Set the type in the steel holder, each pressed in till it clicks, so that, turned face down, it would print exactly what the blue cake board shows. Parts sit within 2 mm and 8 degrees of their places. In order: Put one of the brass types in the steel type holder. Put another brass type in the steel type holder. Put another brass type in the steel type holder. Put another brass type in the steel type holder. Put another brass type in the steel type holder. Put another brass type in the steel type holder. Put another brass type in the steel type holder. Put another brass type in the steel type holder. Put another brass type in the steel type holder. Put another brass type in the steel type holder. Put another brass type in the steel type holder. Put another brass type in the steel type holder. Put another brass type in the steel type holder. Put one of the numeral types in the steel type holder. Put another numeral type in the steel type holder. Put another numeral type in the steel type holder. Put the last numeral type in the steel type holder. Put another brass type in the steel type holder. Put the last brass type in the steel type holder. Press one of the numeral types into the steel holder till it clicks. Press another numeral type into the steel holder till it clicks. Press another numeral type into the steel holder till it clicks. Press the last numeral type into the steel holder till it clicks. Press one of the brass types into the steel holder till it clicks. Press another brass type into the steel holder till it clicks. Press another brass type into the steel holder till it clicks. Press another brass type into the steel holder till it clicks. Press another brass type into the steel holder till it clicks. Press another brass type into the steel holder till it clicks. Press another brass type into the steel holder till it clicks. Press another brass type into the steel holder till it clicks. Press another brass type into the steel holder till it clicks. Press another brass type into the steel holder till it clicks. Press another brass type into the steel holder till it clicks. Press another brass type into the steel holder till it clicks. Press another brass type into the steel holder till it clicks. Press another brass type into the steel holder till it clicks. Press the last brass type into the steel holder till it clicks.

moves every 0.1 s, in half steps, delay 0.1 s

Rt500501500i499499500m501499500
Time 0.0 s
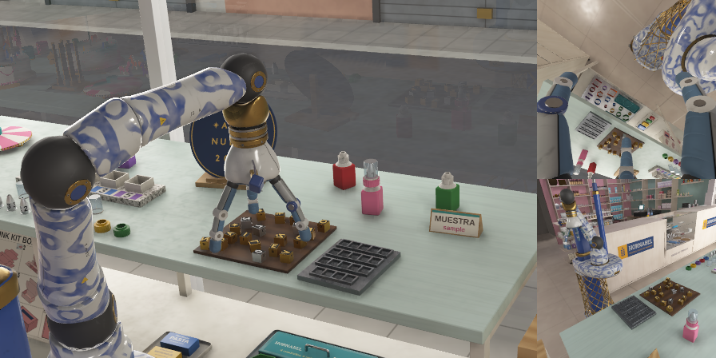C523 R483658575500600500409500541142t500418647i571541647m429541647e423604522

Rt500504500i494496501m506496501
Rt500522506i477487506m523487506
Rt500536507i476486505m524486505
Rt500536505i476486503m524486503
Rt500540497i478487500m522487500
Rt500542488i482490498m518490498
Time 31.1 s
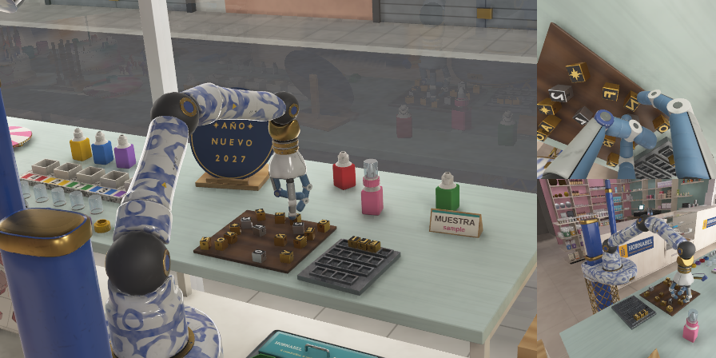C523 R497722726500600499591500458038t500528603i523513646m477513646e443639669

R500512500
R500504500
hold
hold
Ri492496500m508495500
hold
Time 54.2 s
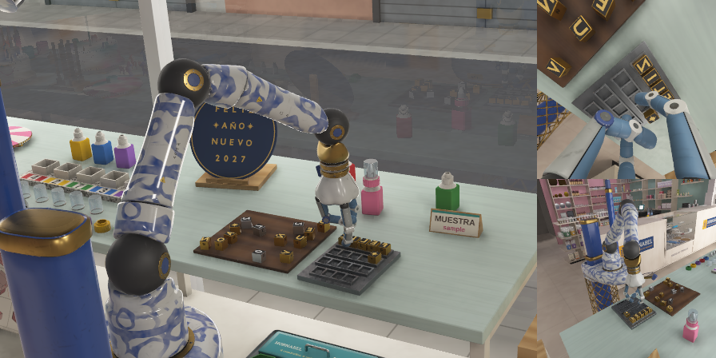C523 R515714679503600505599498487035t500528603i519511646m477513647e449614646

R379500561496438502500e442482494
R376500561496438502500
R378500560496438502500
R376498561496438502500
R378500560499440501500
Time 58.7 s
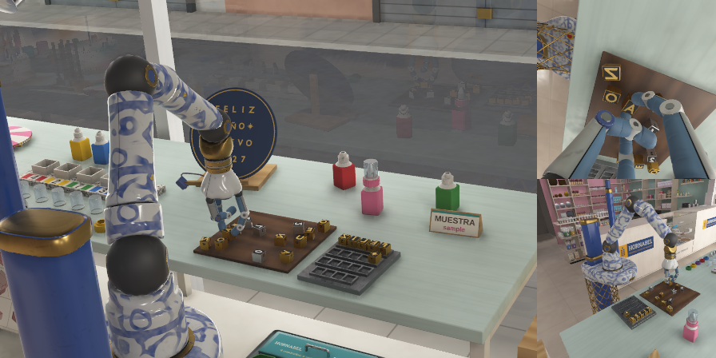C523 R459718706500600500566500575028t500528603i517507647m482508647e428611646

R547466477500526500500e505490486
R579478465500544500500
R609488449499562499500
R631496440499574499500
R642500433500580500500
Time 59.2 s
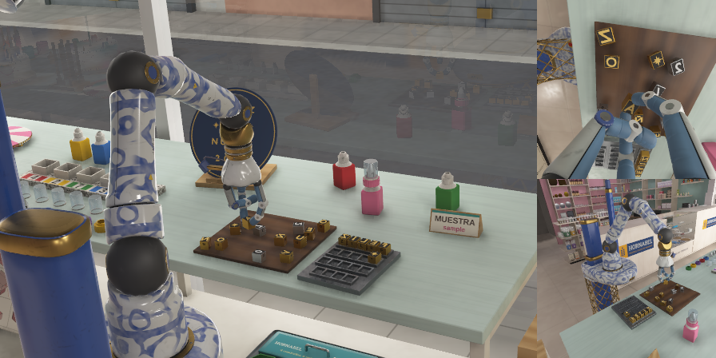C523 R478712697500600500589500545028t500528603i517507647m482508647e434610644

R646500432500582500500
R645500433500580500500
R643500435499580499500
R635502438499576499500e565542529
R618504445500568497500
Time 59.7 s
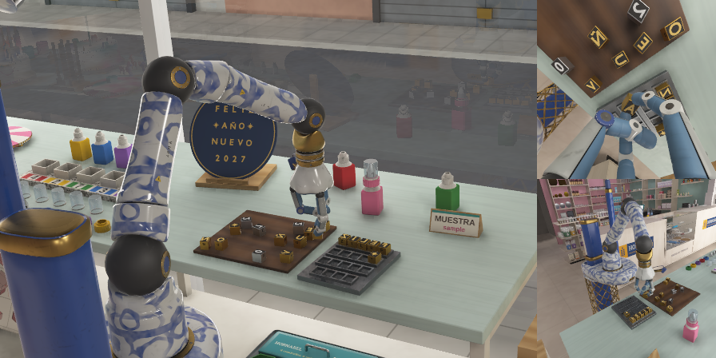C523 R512712682499600500598501480028t500528603i517507647m482508647e447615648

R587506459501550499500
R554504473501530499500
R523502489500514497500
R507500498
hold
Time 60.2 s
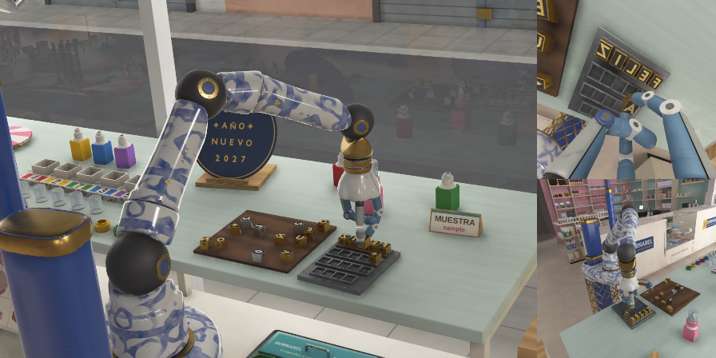C523 R532713672500600500582500442028t500528603i517507647m482508647e459623651

R500498500500500500500
hold
hold
hold
hold
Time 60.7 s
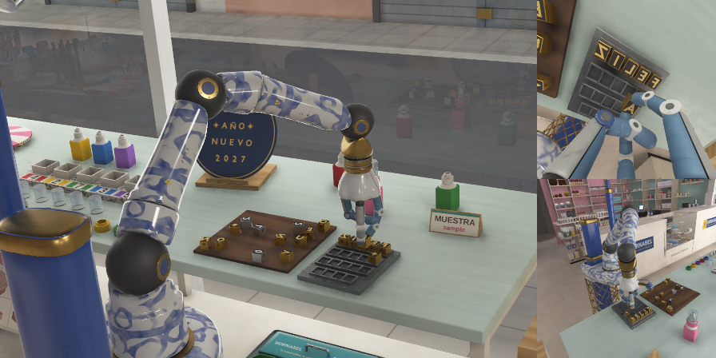C523 R532713672500600500582500442028t500528603i517507647m482508647e459623651

R497500500
hold
hold
R500498500
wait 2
R500518500499500499500
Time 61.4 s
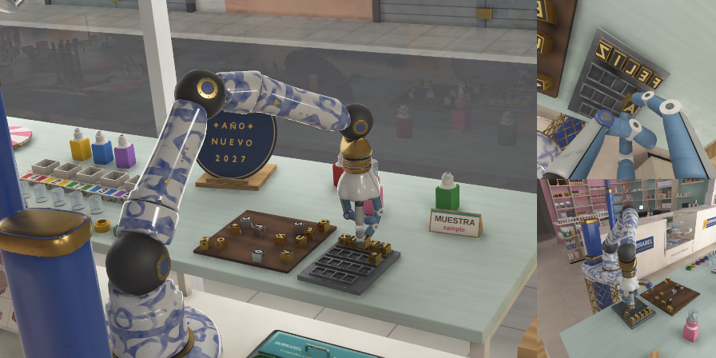C523 R532713672500600500582500442028t500528603i517507647m482508647e459623651

R499536501498502496500
R499538501498502496500
R499528499
R500518500
R500512500
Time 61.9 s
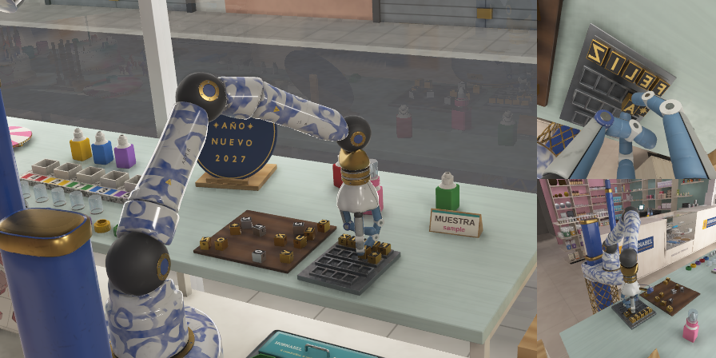C523 R532720672502600499581497442028t500528603i517507647m482508647e459625654

R500506500
hold
hold
Ri504502500m494503500
Ri507504500m490506500
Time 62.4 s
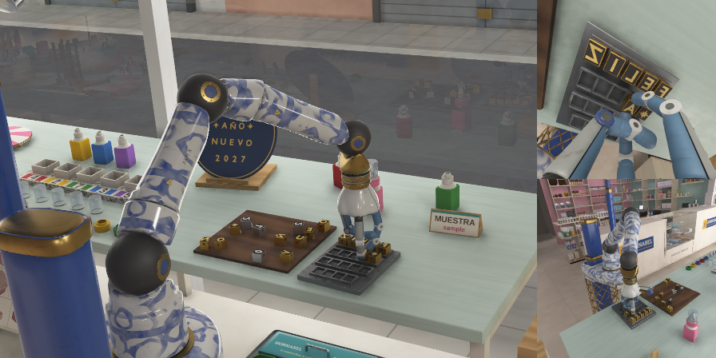C523 R532722672502600499581497442028t500528603i517507647m482508647e459625654

Ri509505500m488507500
Ri505503500m493504500
Ri500501500m501500500
Ri496499501m505498500
Ri494498501
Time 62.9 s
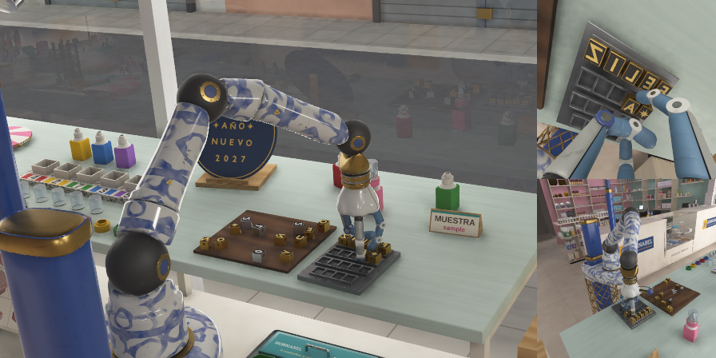C523 R532721672502600499581497442040t500528603i522511646m473514647e459625654

Rm503498500
Ri499500500m502500500
Ri501501499m501500500
Ri503502499
Ri502501499
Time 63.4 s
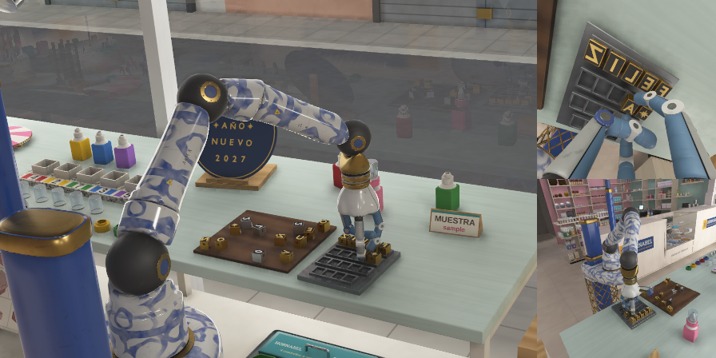C523 R532721672502600499581497442035t500528603i519510647m477513647e459625654

R500498500i501501500
R500488500
R500476500i499500500
R495470503500494500500m500501500
R488470508500486500500
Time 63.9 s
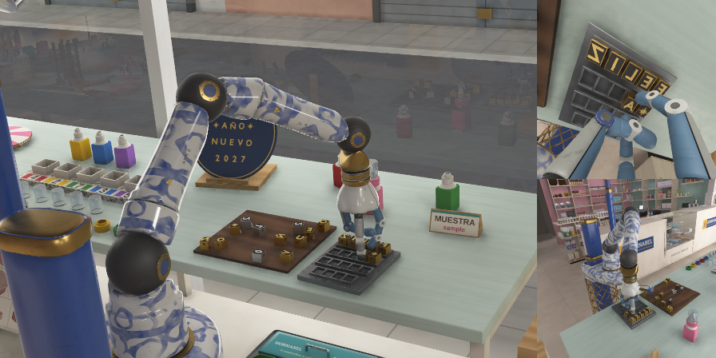C523 R532718672502600499582497442036t500528603i520511647m477513647e458624653

R468478518500466500500
R451486529500442500500
R433494540500422503500
R423498544500410503500
R417498549500404503500e464476487
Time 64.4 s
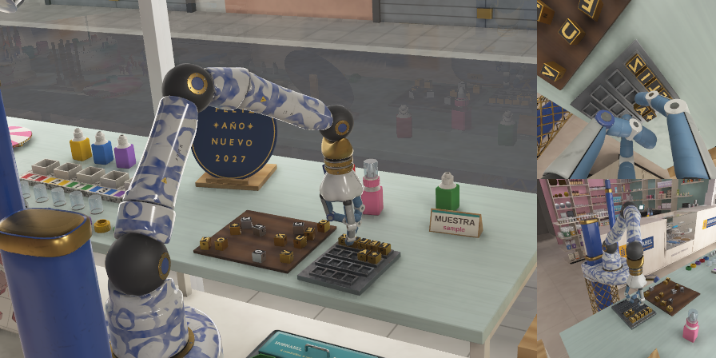C523 R520714679502600500599498487036t500528603i520511646m477513647e451617648

R417498549499404501500
R415500551499402501500
R419500549500404503500
R422506546500408503500
R430512540499418501500
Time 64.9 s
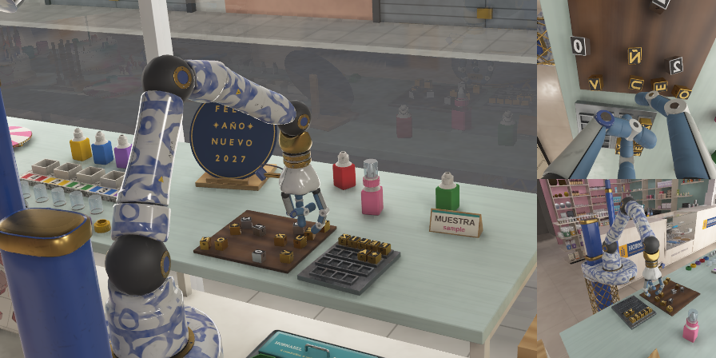C523 R498714692501600500573499569036t500528603i520511646m477513647e444612646

R449516530500440500500
R467514519500462500500
R485510508
R495504503500496503500
R500500500
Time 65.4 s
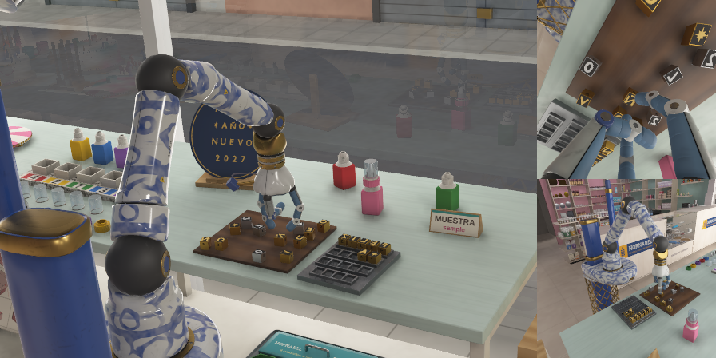C523 R488718698501600500540500591036t500528603i520511646m477513647e443613646

R503500500500500500500
hold
R500500500
R498510496500502500500
R498522493
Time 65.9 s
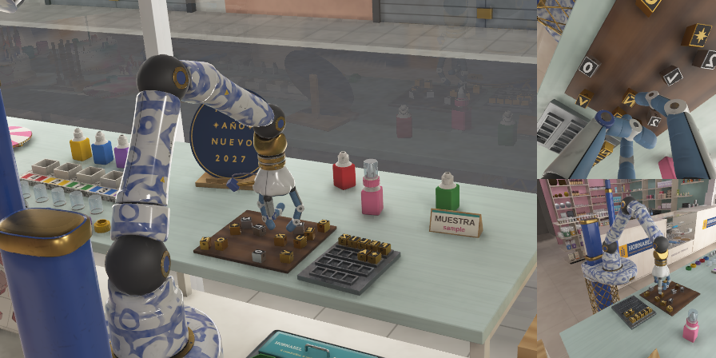C523 R488718698500600500540500592036t500528603i520511646m477513647e443613647

R500526494500502500500
R501522499
R500512500
hold
hold
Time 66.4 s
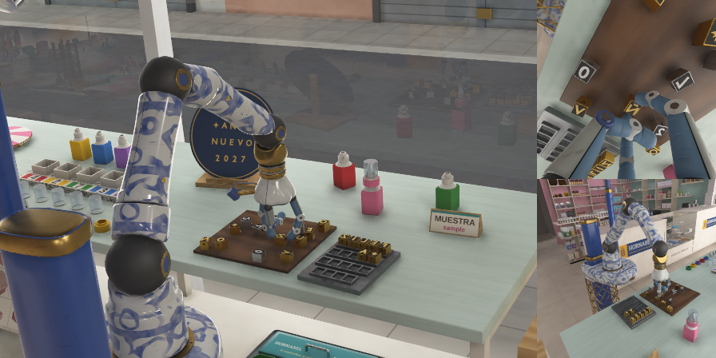C523 R488723697500600500541500591036t500528603i520511646m477513647e444614648

Ri495497500m508495500
hold
hold
Ri493497499m508496498
Ri491497498m511495496
Ri488497497m514494495
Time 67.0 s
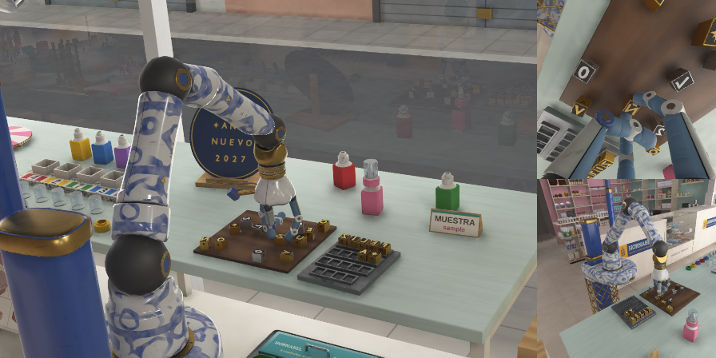C523 R488723697500600500541500591030t500528603i518509648m482509648e444614648

Ri486498496m516495493
Ri485499494m518496492
Ri483499492m520498491
hold
hold
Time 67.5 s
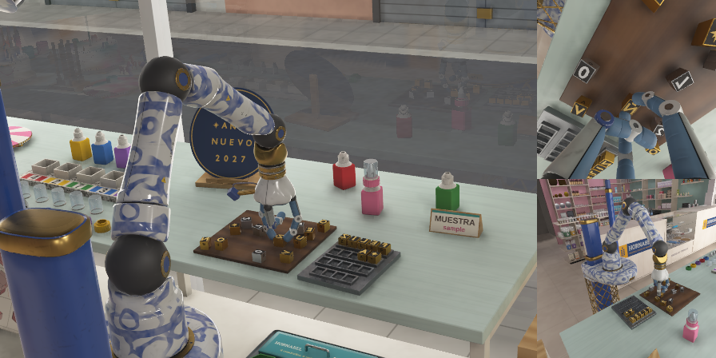C523 R488723697500600500541500591028t500528603i517508648m483507647e444614648

hold
R500482500
R500462500
R503452497500504500500
R510452495500510500500
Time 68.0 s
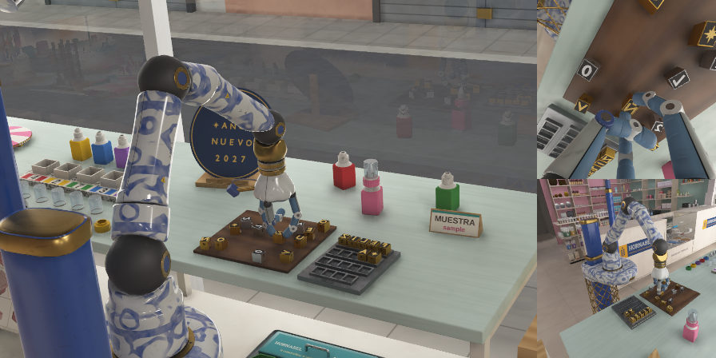C523 R488718697500600500542500591028t500528603i518509648m483507647e443612645

R525464487500530500500
R541476478500550500500
R558490468500572500500
R570498460500586500500e512512513
R575500457500592500500
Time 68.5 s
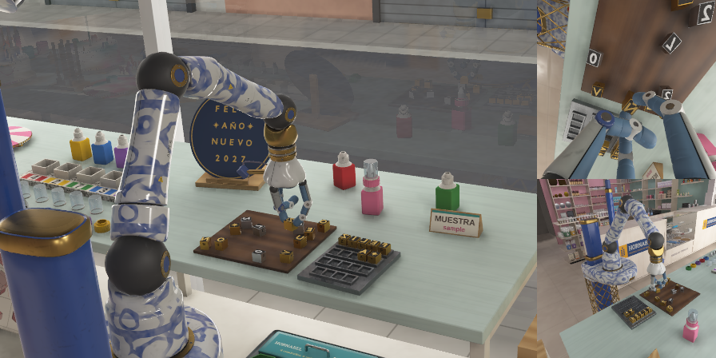C523 R498712692500600500576500565028t500528603i518509648m483507647e445612645

R574500459500592500500
R577500458500594500500
R575500457499592499500
R570500460499586499500
R563502465500578500500
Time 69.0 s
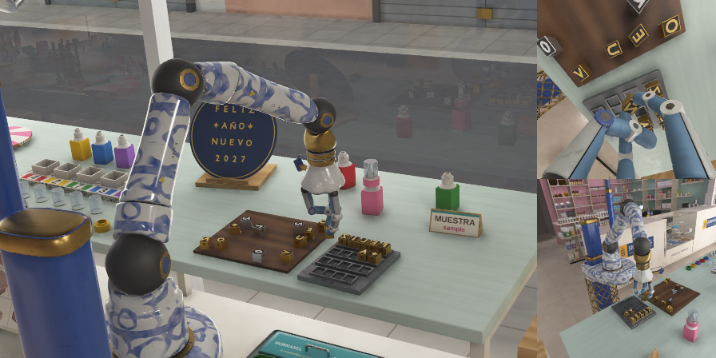C523 R518712680500600500599500485028t500528603i518509648m483507647e452618649

R547506474500558500500
R529506483500536500500
R512502492500518497500
hold
hold
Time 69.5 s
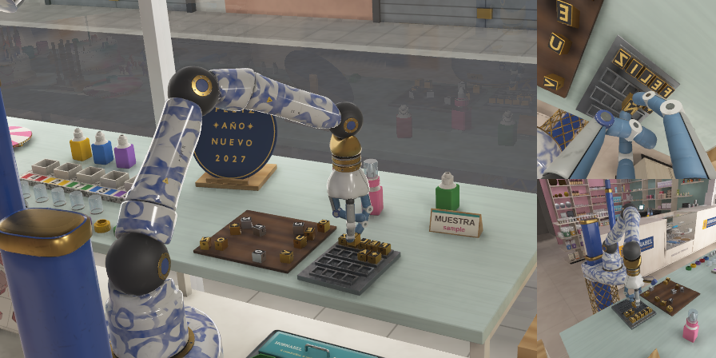C523 R527713675500600500586500449028t500528603i518509648m483507647e455621651

hold
R499518499501498499500
R499536499504500496500
R499538499
R500526500
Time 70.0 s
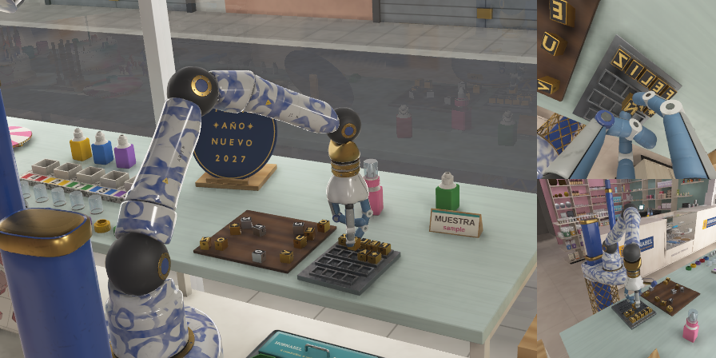C523 R527718675502600501586499449028t500528603i518509648m483507647e456621652

R500518500
R499514501
hold
R500502500
hold
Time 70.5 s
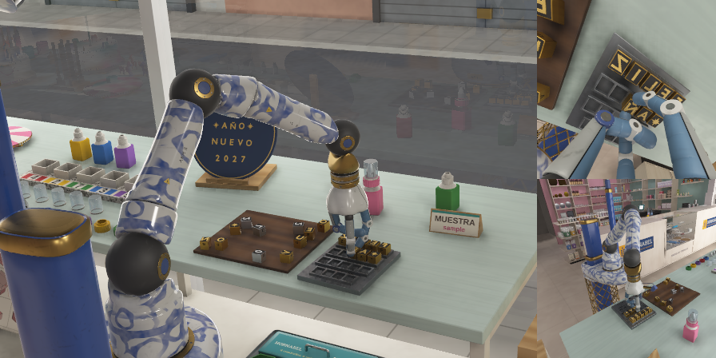C523 R527722675502600501586499449028t500528603i518509647m483507647e456623653

hold
Ri502501500m492504500
Ri504502500m488507499
Ri505503500m489506498
R500500500i503502500m492505500
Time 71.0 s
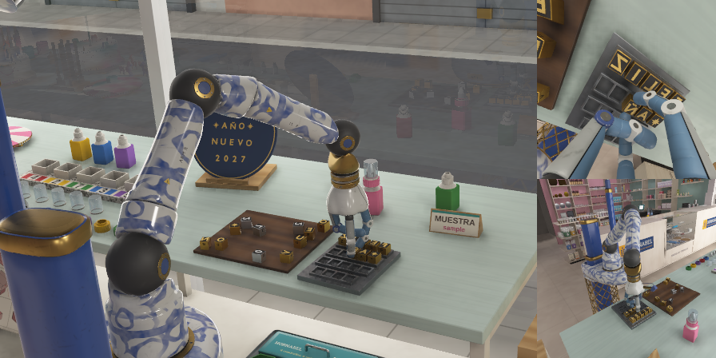C523 R527721675502600501586499449036t500528603i520510647m476511646e456622653

Ri500501500m500501501
Ri498500500m504499501
Ri496499500
Ri498500500m504499500
Ri500500499
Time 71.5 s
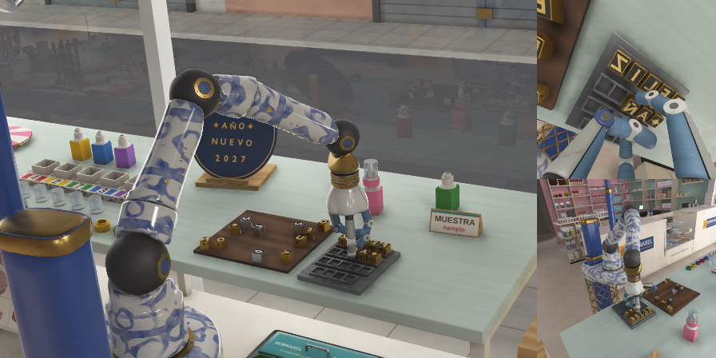C523 R527722675502600501586499449036t500528603i519511647m475513647e456623653

hold
hold
hold
R500488500
R500474500e490494499
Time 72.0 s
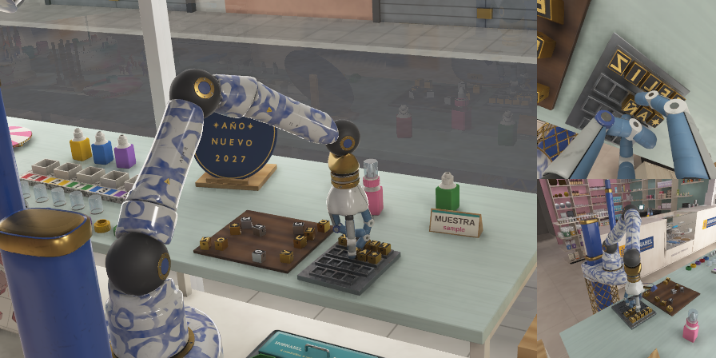C523 R527721675502600501586499449035t500528603i520511646m477513647e456623653

R496468507
R493472517
R484480545499502501500
R475488574499504501500
R464496601499506501500
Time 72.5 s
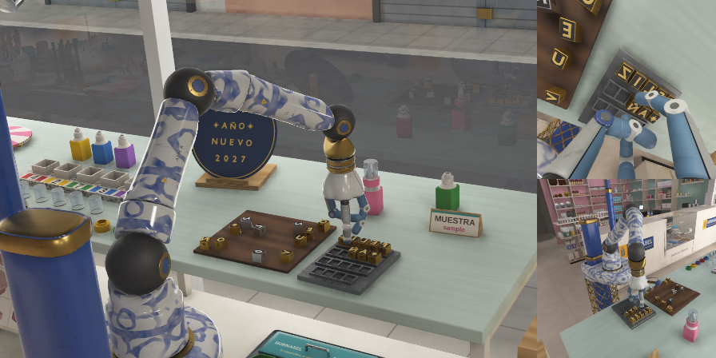C523 R524715685502600501585499448035t500528603i520511646m477513647e453623655

R459500616500506503500
R458506617500506503500
R464514604500506503500
R472516577500504503500
R483516546
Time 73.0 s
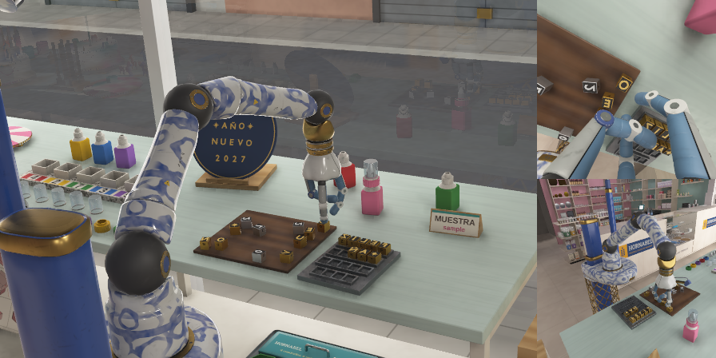C523 R514717712500600499582500443035t500528603i520511646m477513647e451635665

R493510520500502500500
hold
R500500500
hold
hold
hold
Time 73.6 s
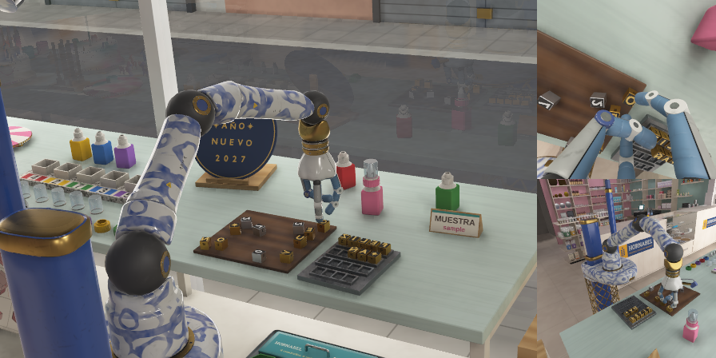C523 R513718715500600499582500442035t500528603i520511646m477513647e451637666

R501510501
R500522503501502501500
R500526503
R500522500
R500512500
hold
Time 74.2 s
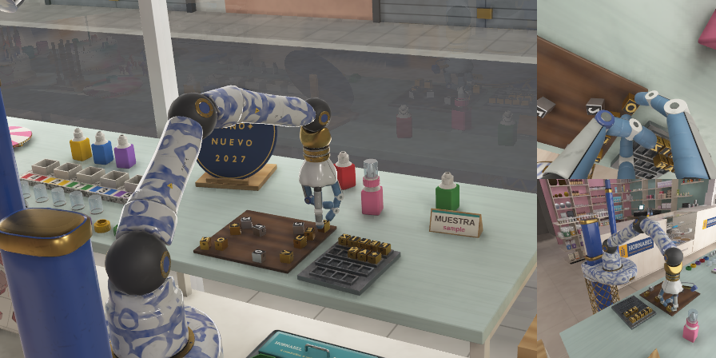C523 R513723715499600500581500442035t500528603i520511646m477513647e452639667

hold
hold
Ri495498500m508496500
hold
hold
Ri495498500m509496498
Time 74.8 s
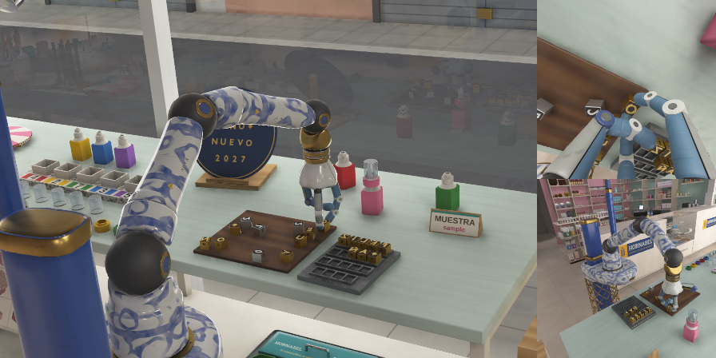C523 R513723715500600500581500442031t500528603i518510647m481511648e452639667

Ri492497499m512494497
Ri490496498m515493495
Ri487497496m517494493
R500502500i485498493m518496491
Ri484499493m517500492
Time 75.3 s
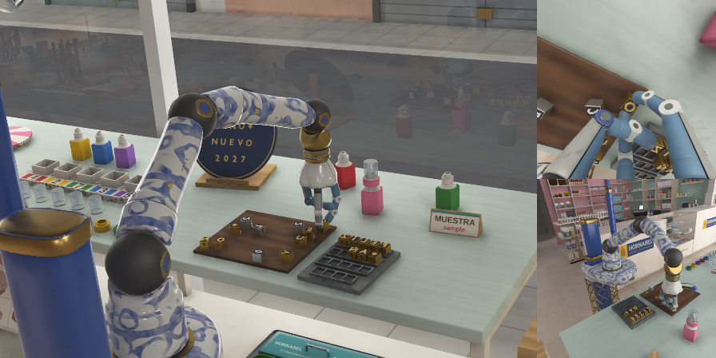C523 R513723715500600500581500442028t500528603i518508649m483506648e452639667

hold
hold
hold
R500482500
R500464500
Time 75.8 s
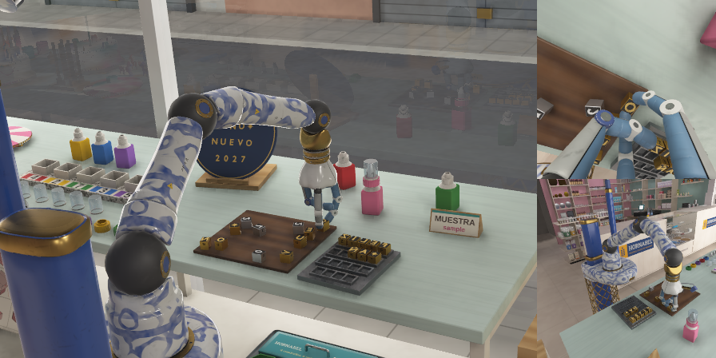C523 R513723715500600500581500442028t500528603i518508648m484507647e452638667

R501452493
R503454484
R509464463500498500500
R517478435499494499500e490464478
R526488408499492499500e492458469
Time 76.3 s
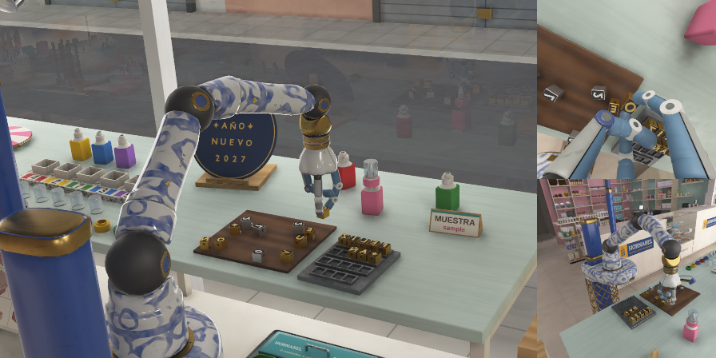C523 R514713711500600500582500442028t500528603i518508648m484508647e451633664

R527494391500492500500e498454460
R529498389500492500500
R525502399500492500500
R519504424
R513504452497498500500
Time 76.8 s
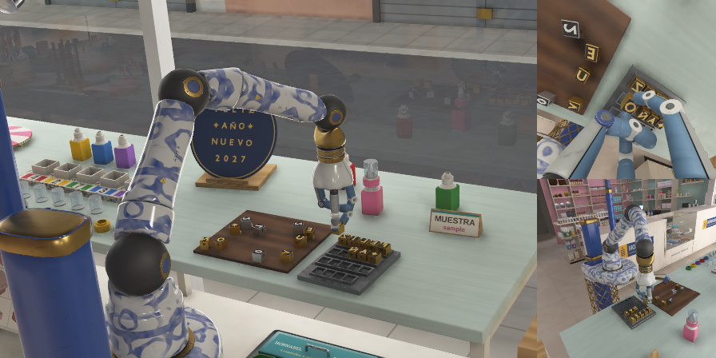C523 R521712683500600501586501449028t500528603i518508648m484508647e452620652

R504502480497498500500
R501500493
hold
hold
R501518501503502497500
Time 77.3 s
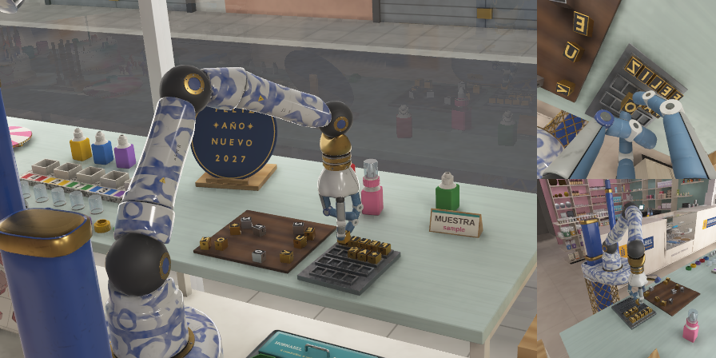C523 R522713678500600500586500450028t500528603i518508648m484508647e452620652

R500536500507504495500
R500538500505504497500
R500526500
R500518500
R500512500
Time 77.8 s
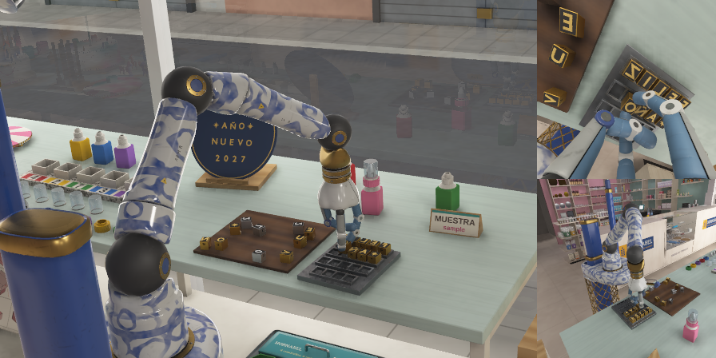C523 R522720679502600503585500448028t500528603i518508648m484508647e453621653

R500506500
hold
hold
hold
Ri503502500m490506500
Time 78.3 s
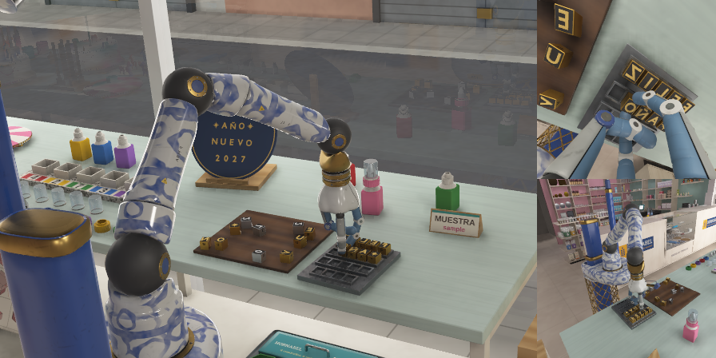C523 R522721678502600503585500448028t500528603i518508648m484507647e453622653

Ri504503500m489506499
R500502500i505503500m490506498
Ri502501500m493504500
Ri499500500m500501501
Rm503499501
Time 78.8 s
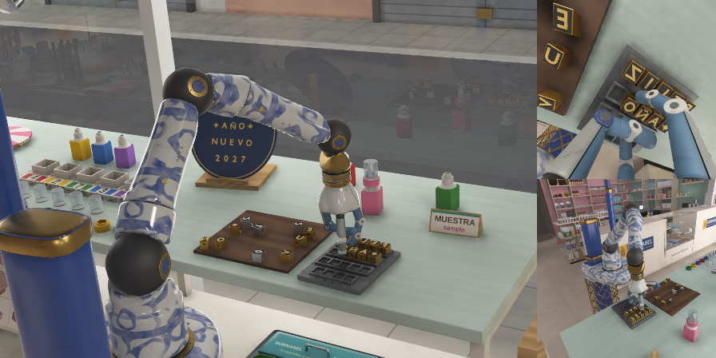C523 R522722679502600503585500448040t500528603i522511648m472514646e453622653

Rm505498501
Ri499500499m503499500
hold
hold
Ri500501500
hold
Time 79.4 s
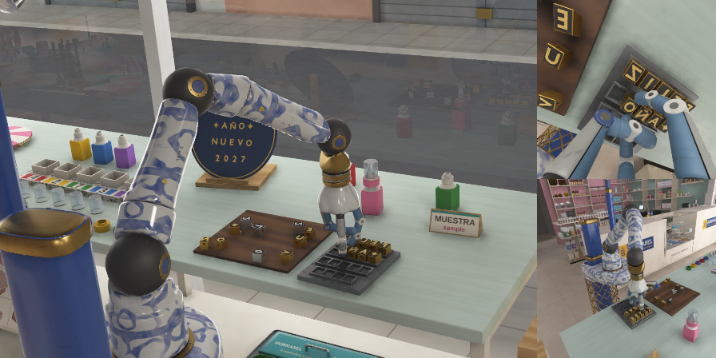C523 R522722679502600503585500448036t500528603i520511647m477513647e453622653

R500498500
R500488500
R500476500
R495468503500494500500
R486470509500486500500
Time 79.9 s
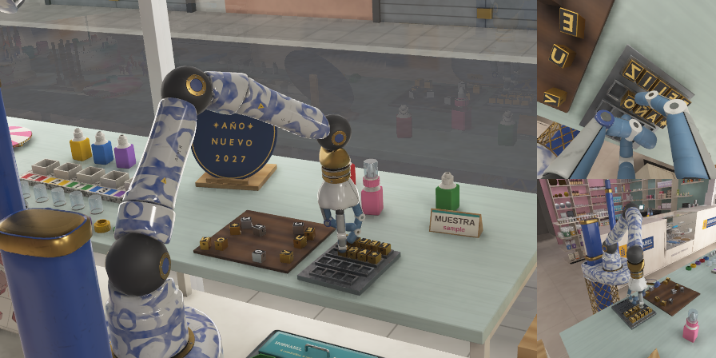C523 R522717679502600503586500449036t500528603i520511647m477513647e452620652

R466478521500466500500
R445486534499444499500
R425494548497422500500
R410498556499410501500
R404500560499404501500
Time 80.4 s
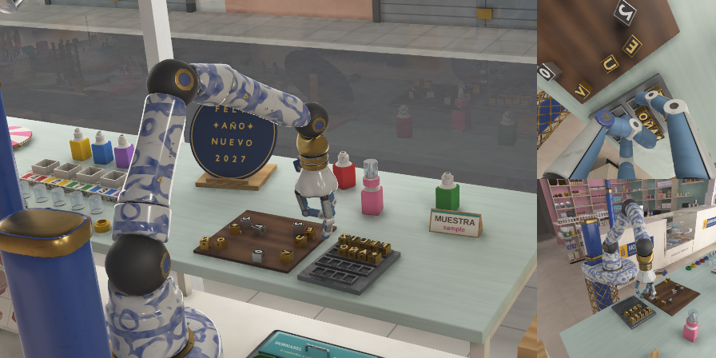C523 R506714689500600503600500503036t500528603i520511647m477513647e445615648

R407500559497404500500e469490499
R407500559497404500500e470494503
R403500561499404501500e475496502
R404500560500404500500e477500501
R407500559500404500500e479502506
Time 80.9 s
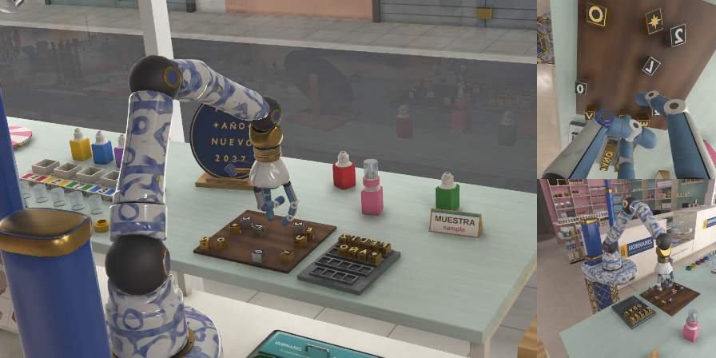C523 R481714705500600500561500579036t500528603i520511647m477513647e438613648

R411506558500408500500
R421512550500418500500
R443516535500442500500
R465514522500464500500
R484508510501484501500
